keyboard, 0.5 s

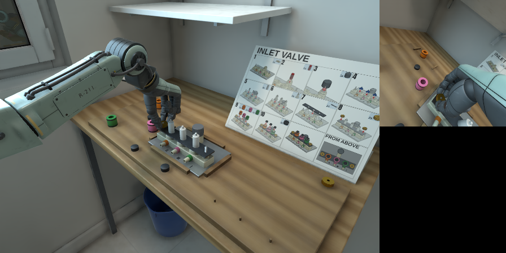R -91 357 628, 0 100 1, 51 -1 86, 17, tips 19 38 149, 31 73 150, 9 75 150, -13 50 71. Base. Camera 448, -1 52 86, 100 2 0

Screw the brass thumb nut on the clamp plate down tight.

> e31 x15 middle -1 -1 -1 ring -1 2 -2
